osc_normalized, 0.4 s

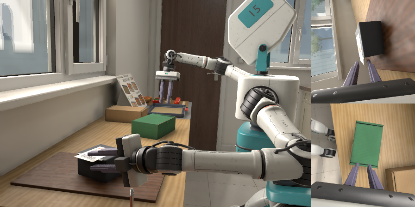R 578 -165 937, 0 21 -98, 100 2 0, 32. L 445 589 869, 96 -11 -24, -24 3 -97, 30. Base. Camera -40 1168 1163, 45 -88 -16, -89 -46 3

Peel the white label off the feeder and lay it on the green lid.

[0.000, 0.000, 0.000, 0.000, 0.000, 0.000, 0.50, 0.084, -0.012, 0.001, 0.000, 0.000, 0.000, 1.00, 0.000, 0.000, 0.000]
